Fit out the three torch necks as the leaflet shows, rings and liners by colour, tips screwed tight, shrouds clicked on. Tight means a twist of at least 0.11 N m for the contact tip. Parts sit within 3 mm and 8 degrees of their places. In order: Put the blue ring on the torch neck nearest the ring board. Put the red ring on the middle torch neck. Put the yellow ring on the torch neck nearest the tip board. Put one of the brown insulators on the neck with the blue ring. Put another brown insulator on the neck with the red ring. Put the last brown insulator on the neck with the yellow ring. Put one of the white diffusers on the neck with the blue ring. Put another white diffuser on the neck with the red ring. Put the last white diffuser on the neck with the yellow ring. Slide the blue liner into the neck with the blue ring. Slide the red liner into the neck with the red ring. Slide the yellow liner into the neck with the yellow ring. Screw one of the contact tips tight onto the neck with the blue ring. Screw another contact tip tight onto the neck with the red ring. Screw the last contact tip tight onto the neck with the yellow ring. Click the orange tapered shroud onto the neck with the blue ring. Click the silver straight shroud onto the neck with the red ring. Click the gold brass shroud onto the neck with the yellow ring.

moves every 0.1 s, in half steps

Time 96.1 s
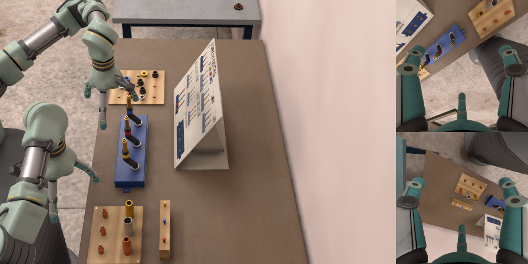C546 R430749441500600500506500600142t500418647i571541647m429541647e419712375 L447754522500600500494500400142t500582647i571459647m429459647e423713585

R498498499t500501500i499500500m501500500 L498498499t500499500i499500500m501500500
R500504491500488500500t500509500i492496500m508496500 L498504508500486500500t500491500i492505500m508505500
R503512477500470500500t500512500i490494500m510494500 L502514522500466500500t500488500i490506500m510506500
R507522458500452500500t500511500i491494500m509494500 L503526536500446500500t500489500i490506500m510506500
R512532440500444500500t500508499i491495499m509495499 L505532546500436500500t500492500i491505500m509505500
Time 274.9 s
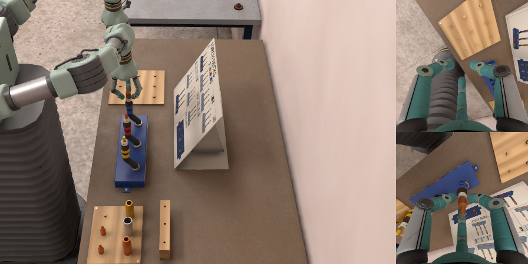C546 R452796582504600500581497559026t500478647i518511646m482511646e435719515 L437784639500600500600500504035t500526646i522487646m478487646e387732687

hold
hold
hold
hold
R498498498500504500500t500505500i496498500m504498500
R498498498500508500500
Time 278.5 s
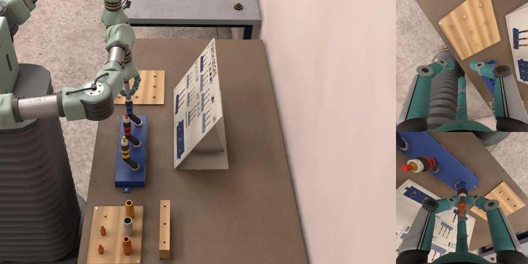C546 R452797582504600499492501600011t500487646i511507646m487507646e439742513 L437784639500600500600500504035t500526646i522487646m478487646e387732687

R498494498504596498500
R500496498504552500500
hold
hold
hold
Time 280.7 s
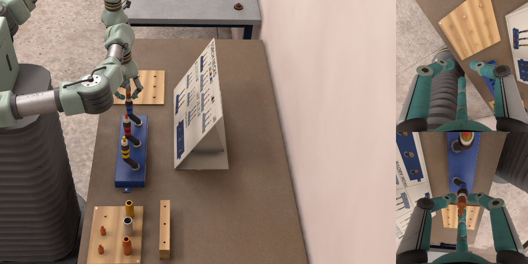C546 R452797582505600500406505533027t500478647i518510646m481511647e439734513 L437784639500600500600500504035t500526646i522487646m478487646e387732687

R498496498494362502500
R498498498494364500500e498488506
R498498498496364500500
R496498498496362500500
R498498496494362500500
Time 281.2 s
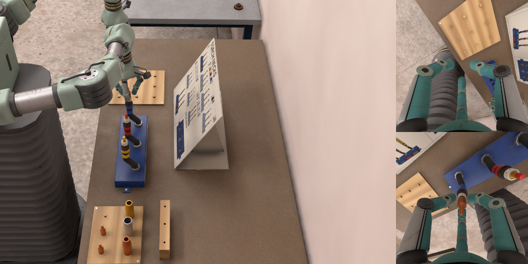C546 R452797582504600500421503438027t500478647i518510647m481511647e438730513 L437784639500600500600500504035t500526646i522487646m478487646e387731687

R498496496494362500500
R498496498494362500500
R498496498494362500500
R498496498494364500500
R496498498494364500500
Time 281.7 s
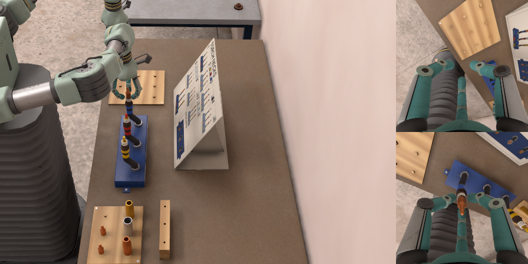C546 R452796582505600500500500400027t500478647i518510647m481511647e437725514 L437784639500600500600500504035t500526646i522487646m478487646e387732687

R498498498494362502500
R498498498494362502500
R498498498494362500500
R498498498496362500500
R496496498496362500500
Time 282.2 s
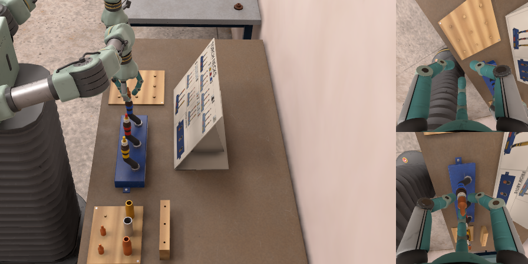C546 R452797582504600499584496446027t500478647i518510647m481511647e436722515 L437784639500600500600500504035t500526646i522487646m478487646e387732687

R498496498494364500500
R498496496494364500500e498498504
R498498498494362500500
R498498498494370500500
R498498498496406500500
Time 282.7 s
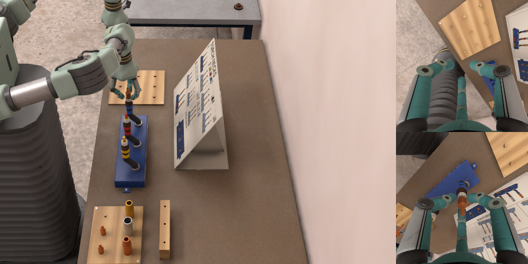C546 R452797582505600500587496549027t500478647i518510647m481511647e435720515 L437784639500600500600500504035t500526646i522487646m478487646e387732687

hold
hold
hold
hold
R496496498500500500500
Rt500506500i496498500m505497500
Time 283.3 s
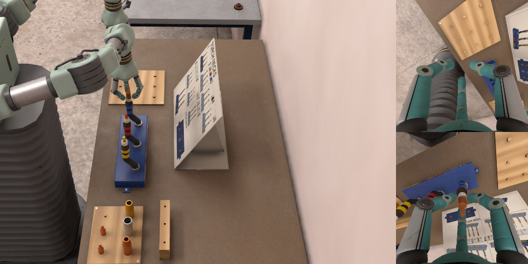C546 R452797582504600500574497567027t500478647i518510647m481511647e435720515 L437784639500600500600500504035t500526646i522487646m478487646e387732687

R496496498500504500500
R498498498500510500500t500506500i496498500m505497500
R498498498500516500500t500505500i495498500m505497500
R498498498502532500500t500501499i499500499m502499499
R498498498502552500500t500505497i494497497m507496496
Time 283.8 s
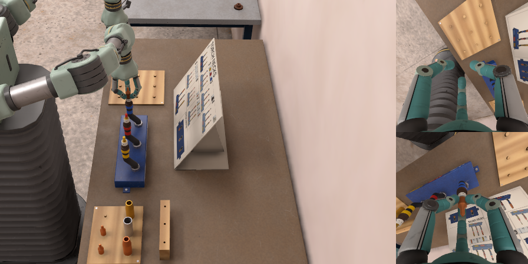C546 R452796582504600500582497557015t500485647i514508646m487508647e435720515 L437784639500600500600500504035t500526646i522487646m478487646e387732687

R498498498504578500500t500509495i490494494m511494493
R498496498504602500500t500511495i488493494m512492493
R498496498506620498500
R498496498506630498500i487493493m512492493
R498496498506634498500t500512494i485492491m514491491
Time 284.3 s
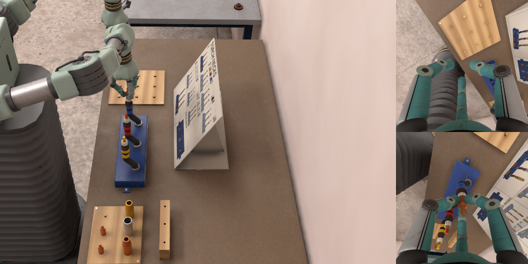C546 R452797582504600500600496493012t500486646i513507646m488507646e436721515 L437784639500600500600500504035t500526646i522487646m478487646e387732687

R498496498506634500500t500514493i484491490m516490490e506522498
R498496498506634500500i483491489m517490489
R498496498506634498500i483491490
R498496496506634498500
R498496496506634498500
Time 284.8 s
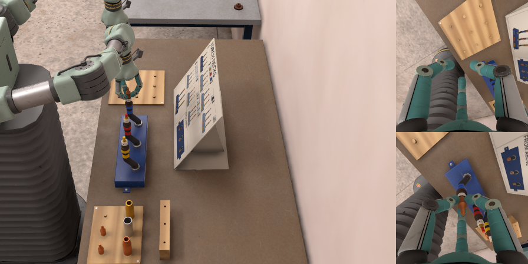C546 R452797582504600500541498409011t500487646i513507646m489506646e437724514 L437784639500600500600500504035t500526646i522487646m478487646e387732687

R498496496506634500500
R498496496506634500500
R498496496506634500500
R498496496506634498500
R498496496506634498500t500515492m516491490
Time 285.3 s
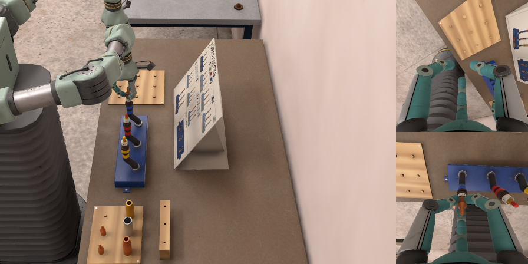C546 R452797583504600500448502414011t500486646i512507646m489506646e438727513 L437784639500600500600500504035t500526646i522487646m478487646e387732687

R498494496506634498500
R498494496506634500500e506530502
R498496496506634500500
R498496496506634500500
R496496496506634500500
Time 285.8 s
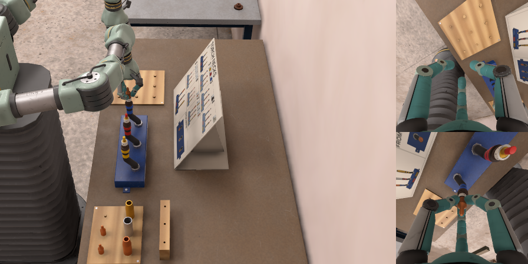C546 R452797583504600500400504495011t500487646i512507646m488506646e439733512 L437784639500600500600500504035t500526646i522487646m478487646e387731687

R496494496504634500500
R496494496504634500500
R496494496506634500500
R496496496506634500500
R496494496506634500500
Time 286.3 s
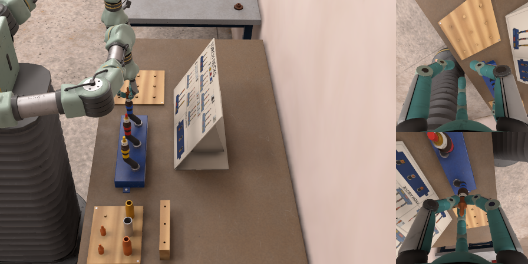C546 R452797582504600500432503573011t500487646i512507646m488506646e439738512 L437784639500600500600500504035t500526646i522487646m478487646e387731687

R496494498506634500500
R496494498506634500500i485489490
R496494498506634498500
R496494498504610500500
R496494498502570500500
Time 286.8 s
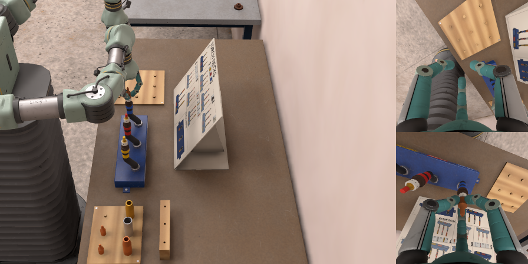C546 R452797582504600500526499597011t500487646i512507646m488506646e439744513 L437784639500600500600500504035t500526646i522487646m478487646e387731687

Rt500512494i487491492m514492492
Rt500509495i489493494m512494494
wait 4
R496494498
hold
R496492498
hold
hold
R496494498500494500500t500505498i494496497m506496497
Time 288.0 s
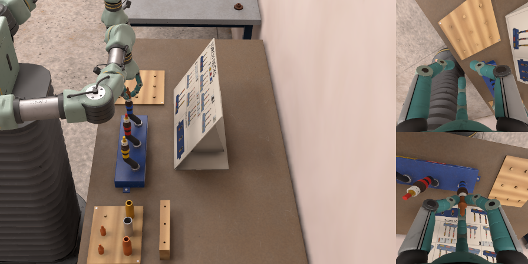C546 R452797582504600500533499594012t500487646i513507646m488507647e439744513 L437784639500600500600500504035t500526646i522487646m478487646e387731687

R496494498500486500500t500501500i499500500m501500500
R496494498500474500500t500499500i501501500m499501500
R496496498498458500500t500497500i503501500m498502500
R496498498498426500500t500496499i504501499m498502499
R498498498496396500500t500495500i505502500m496503499e498484500
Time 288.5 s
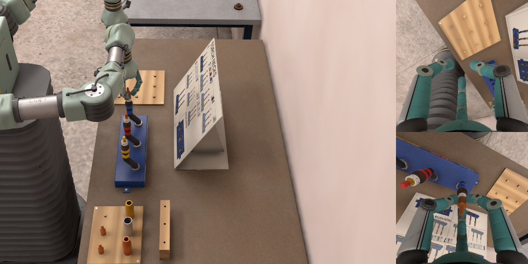C546 R452796582504600500502500600019t500483646i516509646m484509647e439742513 L437784639500600500600500504035t500526646i522487646m478487646e387731687

R498498498494376500500t500496500i503502500m496503499 Le504504498
R498498498494366500500
R498494498494364500500t500498500m499501500
R498498498496362500500
R498498498496364500500
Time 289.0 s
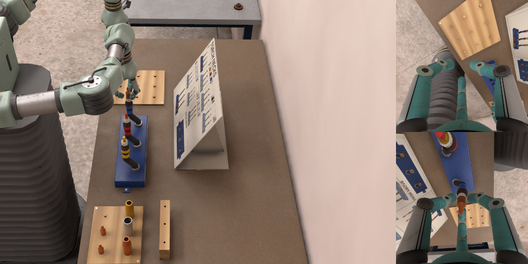C546 R452796582504600500419504559026t500479646i518510646m481511646e439736513 L437784639500600500600500504035t500526646i522487646m478487646e387732687

R498498498496364500500i501501500
R498498496494362500500e498484506
R498498498494362500500
R498496498494362500500
R498496498494364500500
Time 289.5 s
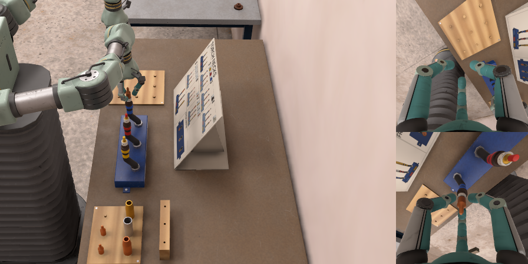C546 R452796582504600500407504464027t500478646i519511646m481511646e438731513 L437784639500600500600500504035t500526646i522487646m478487646e387732687

R496496498494364500500
R496498498494362500500
R498498498496362500500
R498498496496362500500
R498496496494364500500
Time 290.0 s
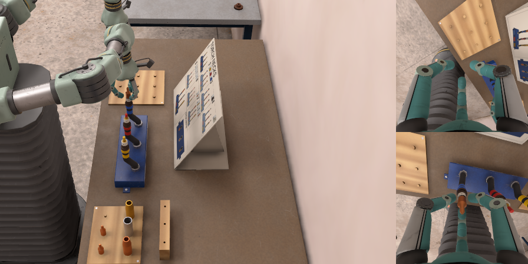C546 R452796582504600500471501404027t500478646i519511646m481511646e437726514 L437784639500600500600500504035t500526646i522487646m478487646e387732687

R498496496494364500500
R498498498494362500500
R498498498494362502500
R498498498494362500500
R498496498494364500500
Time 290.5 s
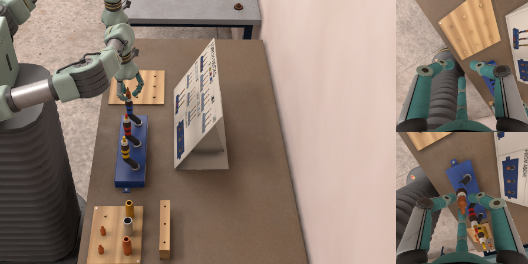C546 R452796582504600500572497430027t500478646i519511646m481511646e436723514 L437784639500600500600500504035t500526646i522487646m478487646e387732687

R498496498494364500500e498498506
R498496498494362500500
R496498498494362502500
R498498498494362502500
R496498498494362502500
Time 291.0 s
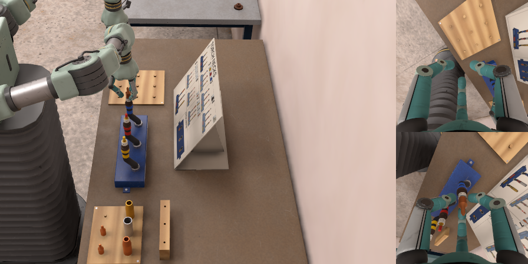C546 R452796582504600500597496522027t500478646i519511646m481511646e436721515 L437784639500600500600500504035t500526646i522487646m478487646e387732687

R498498498496370500500
R498496498496408500500
R498496498498450500500
hold
hold
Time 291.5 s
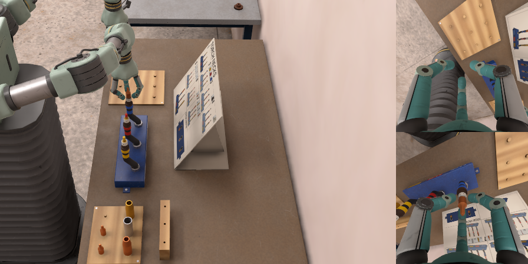C546 R452796582504600500574497567027t500478646i519511646m481511646e435719515 L437784639500600500600500504035t500526646i522487646m478487646e387732687

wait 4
R498500498
hold
hold
hold
R498498496500502500500t500504500i497498500m503498500
R498498496500506500500i492495500
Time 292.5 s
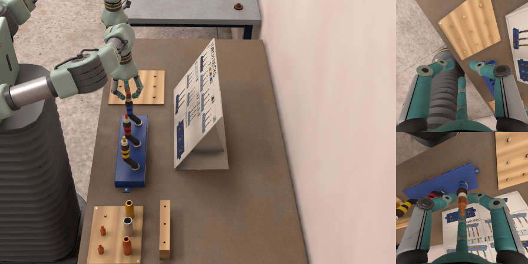C546 R452797582504600500574497567024t500480646i518510646m483510646e435720516 L437784639500600500600500504035t500526646i522487646m478487646e387732687

R498498496502512500500t500505500i495497500m504498500
R498498498502522498500t500505500i496498500m504498500
R498498498502542498500t500504500i501500500m504498500
R496496498502564500500t500504500m504497500
R496496498504592500500t500502499i495497498m503498498
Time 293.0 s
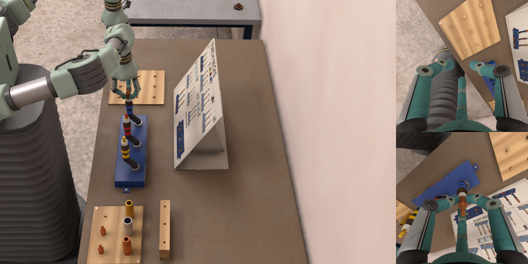C546 R452797582504600500590496544015t500486647i515508647m487508647e435720515 L437784639500600500600500504035t500526646i522487646m478487646e387732687

R498496498506612500500t500506496i489494495m508495495
R498498498506626498500t500510494i485492492m512493492
R498498498506632500500t500512494i484492491m513492492
R498496498506634500500t500513493i483492490m514491491
R498496498506634500500t500513493i482492489m515491490e506522500
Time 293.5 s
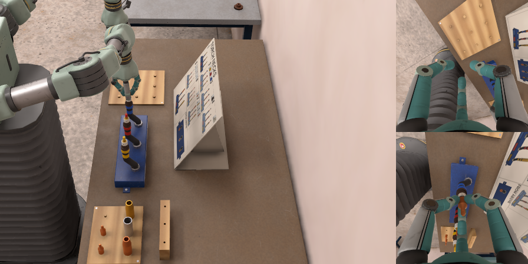C546 R452797582504600500589496455011t500487646i513506646m488507645e436722515 L437784639500600500600500504035t500526646i522487646m478487646e387732687

R498496496506634498500
R498496496506634498500
R498496496506634498500
R498496496506636500500
R498496496506636500500
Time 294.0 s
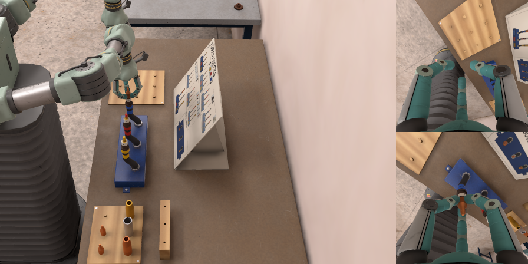C546 R452797583504600500513500401011t500487646i513506646m489507645e437725514 L437784639500600500600500504035t500526646i522487646m478487646e387732687

R498494496506634500500
R498494496506634500500
R498496496506634500500i482493490m514491491
R496496496506634500500
R496494496504634498500e504526502
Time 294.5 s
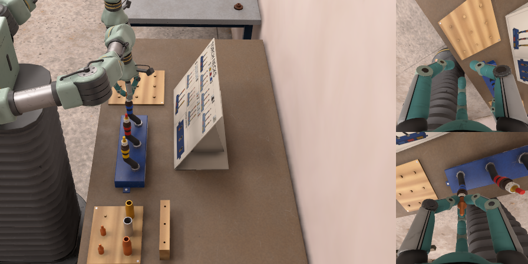C546 R452797583504600500425503433011t500486646i512506645m488506645e438728513 L437784639500600500600500504035t500526646i522487646m478487646e387732687

R496494496504634500500
R496494496506634500500
R496494496506634500500
R496494498506634498500
R496494498506634498500
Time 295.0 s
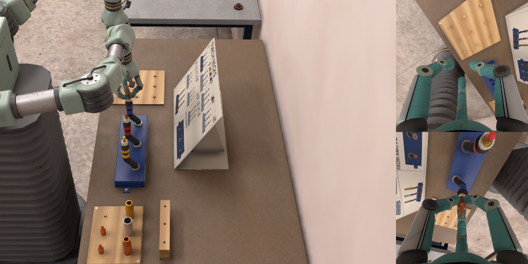C546 R452797582504600500401504515011t500487646i511506645m487506645e439734512 L437784639500600500600500504035t500526646i522487646m478487646e387732687

R496496498506634500500
R496496498506634500500
R498494498506634500500
R498494498506634500500
R498494498506634500500
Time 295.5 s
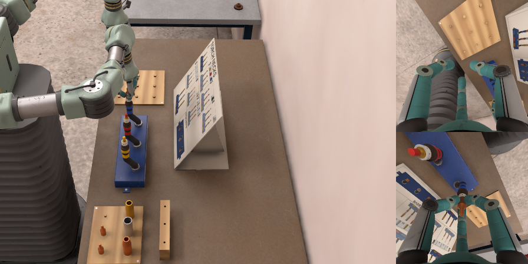C546 R452797582504600500457502590011t500487645i512506645m487507645e439739512 L437784639500600500600500504035t500526646i522487646m478487646e387732687

R498494498506634500500i484493491m516489490
R498494498504628498500
R498496498504592498500
hold
R498494498502518500500
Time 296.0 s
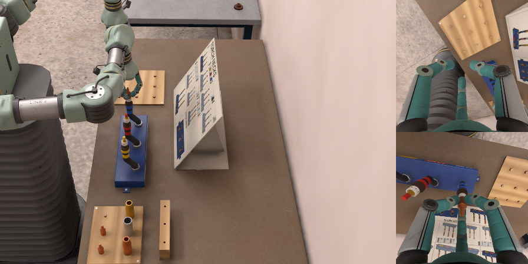C546 R452797582504600500533499594011t500487645i512506646m488507645e439744513 L437784639500600500600500504035t500526646i522487646m478487646e387732687

Rt499508496i489497494m510492494
Rt499508496
Rt499510495i486496493m512491493
R498496498500496500500t500505498i493497497m506495497
R498496498500490500500t500501500i500499500m501500500
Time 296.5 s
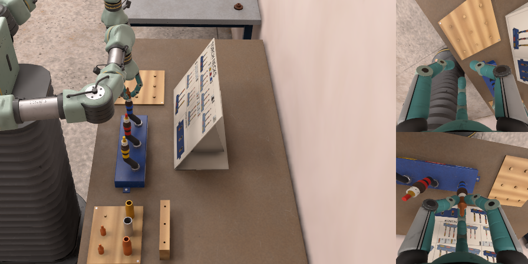C546 R452797582504600500533499594012t500486646i512506646m487507646e439744513 L437784639500600500600500504035t500526646i522487646m478487646e387732687

R498496498498480500500t500499500i501500500m499501500
R498498498498468500500t500498500i502501500m498501500
R498498498498442500500t500497499i503502499m497502499e500496506
R498498498496410500500t500497499
R498498496496384500500
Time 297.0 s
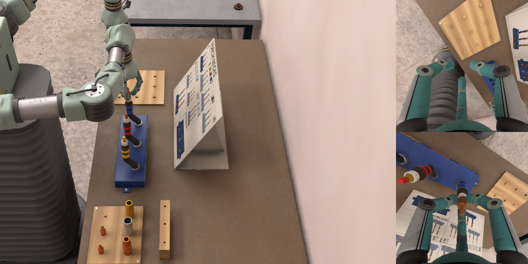C546 R452797582504600500494500600020t500482645i516508645m484509645e439742513 L437784639500600500600500504035t500526646i522487646m478487646e387732687

R498498496494370500500t500497501i502502501m498501501
R496498496494364500500i502502501m498501501
R498498498494362500500t500498501m498501501
R498498498496362500500t500498500
R498496498496362500500i501501500
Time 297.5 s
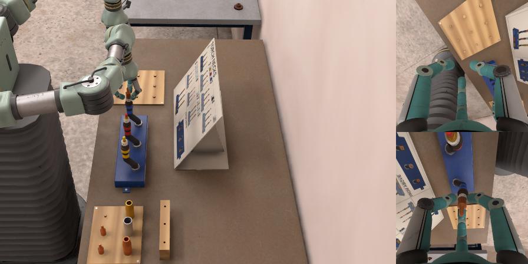C546 R452797582504600500419504559025t500479646i518510646m482510646e439736513 L437784639500600500600500504035t500526646i522487646m478487646e387732687

R496496498494362500500t500499500
R496496498494362500500
R496498498494362500500
R498498498494362500500
R498498498494362500500
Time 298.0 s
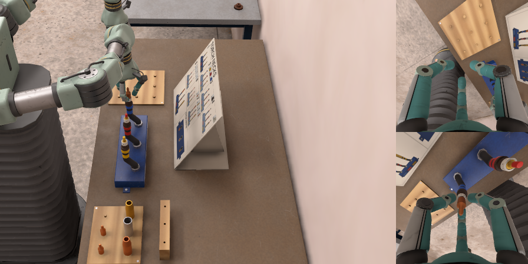C546 R452797582505600500411504454026t500478646i519511646m482510646e438730513 L437784639500600500600500504035t500526646i522487646m478487646e387732687

R498496498494362500500e496486504
R498496498494362500500
R498498498494362502500
R498496498494362502500
R498496498494364500500
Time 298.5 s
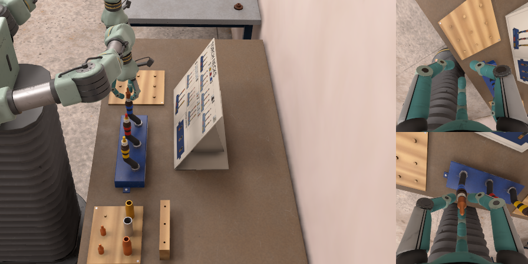C546 R452797582504600499481500402026t500478646i519511646m482510646e437726514 L437784639500600500600500504035t500526646i522487646m478487646e387732687

R498498496496364500500
R498498498496362500500
R498498496494362500500
R498496498494362500500
R498496498494362500500
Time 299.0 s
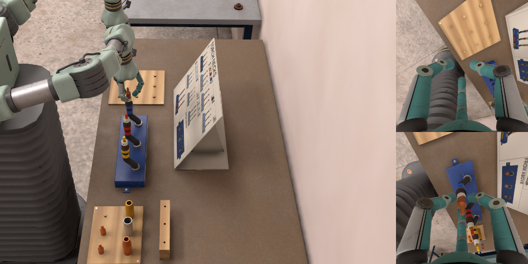C546 R452797582505600500579496439026t500478646i519511646m482510646e436723515 L437784639500600500600500504035t500526646i522487646m478487646e387732687

R498496498494362500500
R496498498494362500500
R496498498494362502500
R498498498494362502500
R498496498494362500500
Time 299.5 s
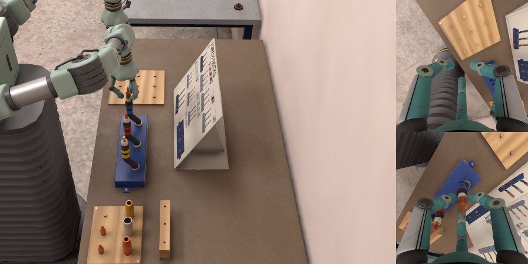C546 R452797582504600500594496533026t500478646i519511646m482510646e435720515 L437784639500600500600500504035t500526646i522487646m478487646e387732687

R498498498496386500500
R498498498498428500500
hold
hold
hold
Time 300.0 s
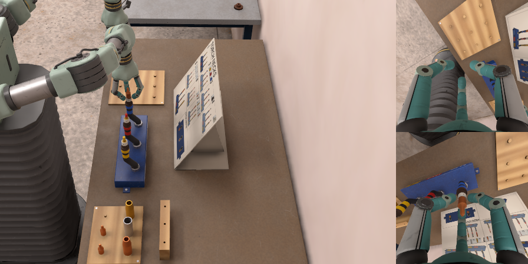C546 R452797582504600500573497569026t500478646i519511646m482510646e435719515 L437784639500600500600500504035t500526646i522487646m478487646e387732687

hold
R496496498500504500500t500504500i497498500m503498500
R496496498500506500500i496498500m504498500
R496498498500512500500t500505500m504498500
R498498498500522500500t500505500i496498500m504498500
R498498498502542500500t500504500i496498500m504498500e504514500
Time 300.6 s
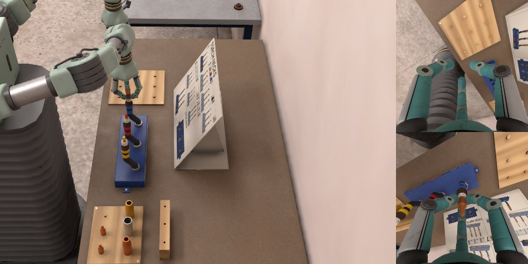C546 R452797582504600500578497562016t500485647i514508646m486508647e435719516 L437784639500600500600500504035t500526646i522487646m478487646e387732687

R498498496502564498500t500502499i497498499m503498499
R498498496504592498500t500508496i490494494m511494494
R498498498504614498500t500513493i484491490m516490490
R498496498506628500500i483492490
R498496498506634500500t500513493i481492489m516490489
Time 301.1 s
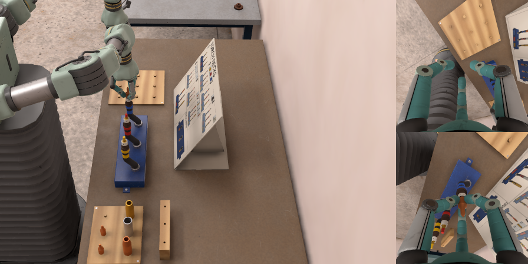C546 R452797582504600499600496503011t500486646i513506646m489507646e436721515 L437784639500600500600500504035t500526646i522487646m478487646e387732687

R498496498506636498500t500515492i479491487m519488487
R498496498506636498500t500517490i476490484m521487484
R498494496506636498500t500518489i476489483m522486483
R498494496506634498500
R498494496506634498500e506522498
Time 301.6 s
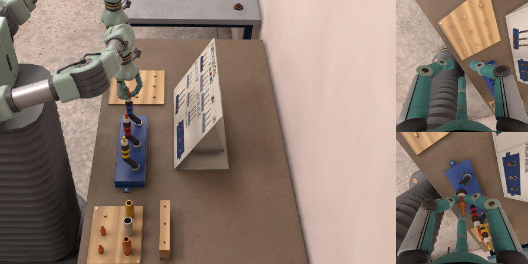C546 R452797582504600499550497414010t500487645i513505645m489506645e436723515 L437784639500600500600500504035t500526646i522487646m478487646e387732687

R498494496506636498500
R498494496508636500500
R498494496506636498500i475491484m522486484
R498494496506636498500
R498494496506636498500
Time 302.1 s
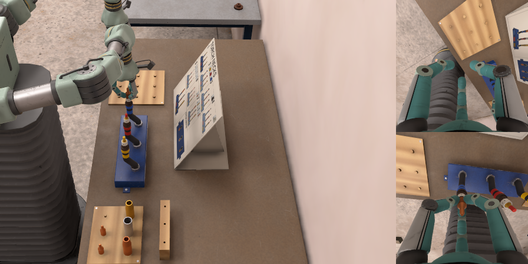C546 R452797582504600500456502410010t500487645i512505645m489506645e437727514 L437784639500600500600500504035t500526646i522487646m478487646e387732687

R498494496506636500500
R498494496506636500500
R498494496506636500500
R496494498506636498500
R496494498506636498500
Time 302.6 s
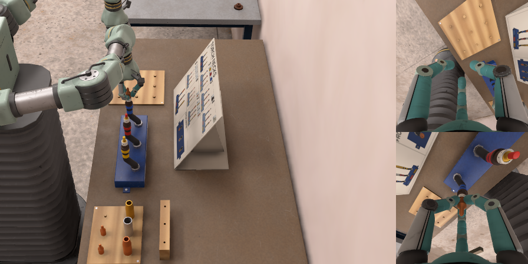C546 R452797582504600500401504488010t500487645i512505645m488506645e438731513 L437784639500600500600500504035t500526646i522487646m478487646e387732687

R496494498506632498500
R498494498504610500500
R498494498504586500500
R498494498502568500500
R496494498502562498500t500512494i482496490m516488489e502520504
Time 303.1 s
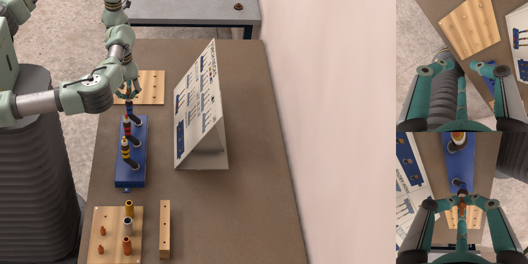C546 R452797582504600500417503556010t500487645i512505645m488507646e439735513 L437784639500600500600500504035t500526646i522487646m478487646e387732687

R498494498502558498500i482496491m515488490
R498494498504558500500
R498494498504558500500m516489489
R498494498502558500500t500513493i482493489m518489488
R498494498502558500500i484493490m518491489
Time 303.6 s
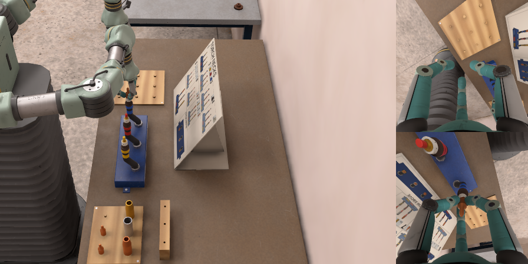C546 R452797582504600500448502585011t500487645i511508645m487505646e439738512 L437784639500600500600500504035t500526646i522487646m478487646e387731687

R498494498502558500500i483491489m519491488
R498494498502558498500t500514492i482490488m520490487
R498494498502558498500
R498494498502558498500t500516491i480489486m523489485
R498494498504558500500t500514492i481490488m521490486
